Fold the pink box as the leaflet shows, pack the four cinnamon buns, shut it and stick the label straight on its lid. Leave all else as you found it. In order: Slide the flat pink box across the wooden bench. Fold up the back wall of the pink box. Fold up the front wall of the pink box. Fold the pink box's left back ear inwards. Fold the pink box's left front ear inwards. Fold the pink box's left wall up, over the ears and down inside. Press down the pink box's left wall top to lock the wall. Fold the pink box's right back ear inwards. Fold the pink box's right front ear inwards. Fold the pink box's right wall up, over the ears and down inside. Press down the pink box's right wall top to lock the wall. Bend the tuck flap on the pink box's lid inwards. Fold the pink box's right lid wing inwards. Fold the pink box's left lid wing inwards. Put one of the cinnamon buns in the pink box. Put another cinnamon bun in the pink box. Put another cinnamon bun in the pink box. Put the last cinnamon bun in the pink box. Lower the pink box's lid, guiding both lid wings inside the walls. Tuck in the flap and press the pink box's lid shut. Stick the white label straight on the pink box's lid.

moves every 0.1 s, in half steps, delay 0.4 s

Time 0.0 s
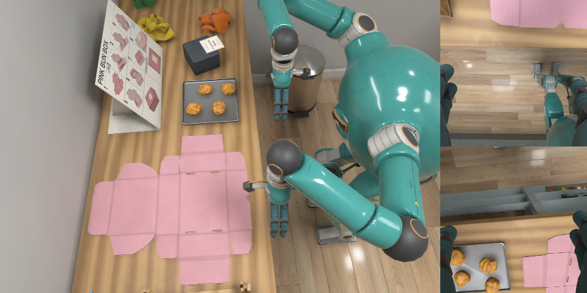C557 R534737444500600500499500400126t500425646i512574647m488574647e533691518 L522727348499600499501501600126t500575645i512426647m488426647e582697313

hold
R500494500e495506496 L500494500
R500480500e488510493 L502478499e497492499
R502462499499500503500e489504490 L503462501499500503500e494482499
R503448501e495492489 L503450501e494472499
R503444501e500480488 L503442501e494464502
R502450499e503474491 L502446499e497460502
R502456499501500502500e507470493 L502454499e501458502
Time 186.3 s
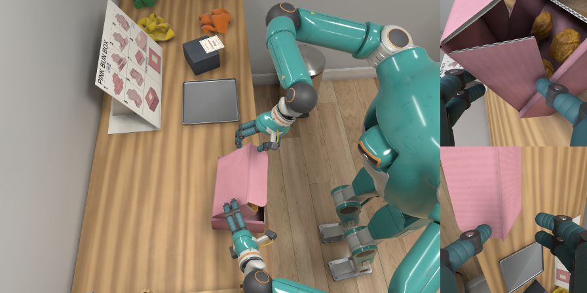C557 R509725393451587503413450507049t500466645i512532646m488532647e534679466 L496750352481537591531590470059t500534645i512456647m488460647e580737282

R464536528465444513500 Lt500523500
R466534525465444513500 Lt500524499i500508499
R468530521467452512500 Lt500525499
R470526517473458510500 Lt500525499
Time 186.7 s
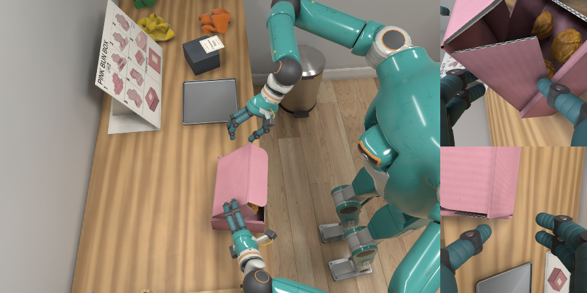C557 R503730405449580469418444490050t500466645i512533646m488533647e541689493 L496749352481537591531590470060t500536645i512459647m488460647e580736282

R473528513476464511500 Lt500525499
R477536501480470510500 Lt500525499i500507500
R485546491485476510500 Lt500526499
R492542484492486510500 Lt500526499
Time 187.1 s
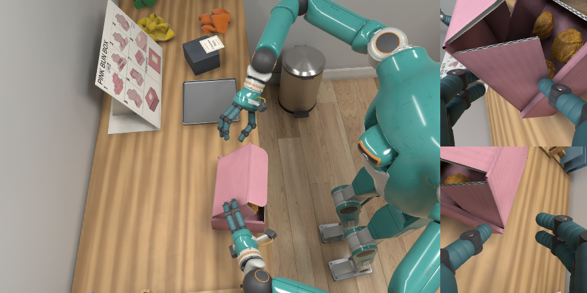C557 R496737409461564434430433476050t500466645i512533646m488533647e553699513 L496749353481537591531590470060t500537645i512460646m488460647e580736282

R496532483497494507500 L504528502t500527499
R498518489 Li500506500
Lt500527499
Lt500528499
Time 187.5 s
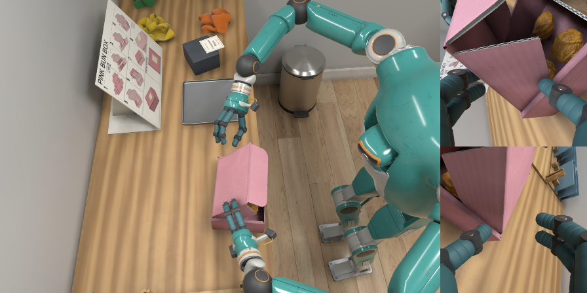C557 R492745409472552420440425472050t500466645i512533646m488533647e555709515 L496749353481537591531590470060t500537644i512460646m488460647e580736282

hold
R498500497501500502500
R500504488500500504500 Li500505500
R503508479498498508500 Lt500528499
R503512475498498508500 Lt500529498i500504499
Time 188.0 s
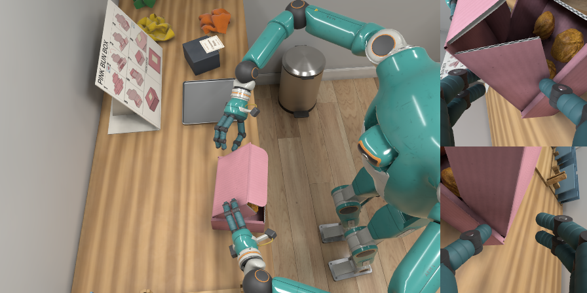C557 R492747407472551419442423472050t500466645i512533646m488533647e555713514 L496749353481537591531590470061t500538645i512461647m488460647e580736282

R499514477500500504500
R497516485
R497520492501502497500
R496520498500502496500 Li500503500
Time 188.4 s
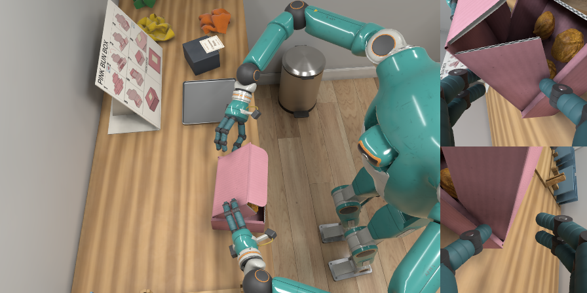C557 R493748405471550419445421471050t500466645i512533646m488533647e554714513 L496749353481537591531590470061t500538645i512461647m488460647e580736282

R496518498500502496500 Lt500529498
Rt500495501
Lt500530498i500503500
Rt500492502
